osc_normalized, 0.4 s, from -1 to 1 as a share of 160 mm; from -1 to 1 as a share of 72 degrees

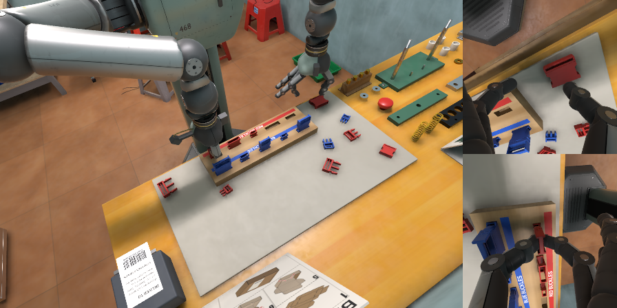R 392 -143 69, -16 0 -99, -99 0 16, 0, tips 0 -6 142, 23 78 145, 0 7 145, -23 87 141. L 359 235 65, 0 0 -100, 54 84 0, 60, tips 0 40 145, 23 -100 131, 0 -38 147, -23 -102 129. Base. Camera 841 -244 646, -56 20 -80, 48 87 -12

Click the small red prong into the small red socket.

[0.005, 0.000, 0.065, 0.000, 0.000, 0.000, 1.00, 0.000, 0.000, 0.000, 0.000, 0.000, 0.000, 0.000, 0.000, 0.000, 0.000, 0.000, 0.000, 0.000, -0.001, -0.003, 0.000, 0.000, 0.000, 0.04, 0.000, 0.000, 0.000, 0.000, 0.000, 0.000, 0.000, 0.000, 0.000, 0.000, 0.000, 0.000, 0.000, 0.000, 0.000]
